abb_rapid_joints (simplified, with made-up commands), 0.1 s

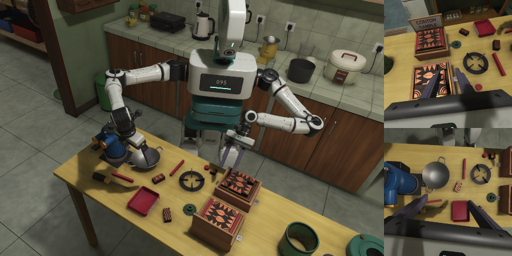R joints 98 55 -94 80 -74 101 -121, 470 -340 197, -20 13 -97, 54 84 0, 128. L joints 66 43 -80 135 -141 80 64, 430 66 133, 54 -28 -79, -46 -89 0, 48. Torso joints 356. Base. Camera 1266 -99 1056, -76 -1 -65, -8 99 7
T_ROB_R: MoveAbsJ [98.4,54.8,-93.9,79.9,-73.6,101.0,-120.6], v10, fine, tool0;
T_ROB_R: g_MoveTo 128.0;
T_ROB_L: MoveAbsJ [65.6,42.6,-80.1,135.5,-141.1,80.2,63.7], v10, fine, tool0;
T_ROB_L: g_MoveTo 47.6;
Set_torso [355.6];
Set_base [0.0,0.0,0.0];

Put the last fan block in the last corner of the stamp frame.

T_ROB_R: MoveAbsJ [98.8,58.2,-93.5,77.2,-77.9,103.6,-135.9], v300, fine, tool0;
T_ROB_L: MoveAbsJ [64.6,35.9,-81.7,135.8,-144.0,87.2,69.3], v300, fine, tool0;
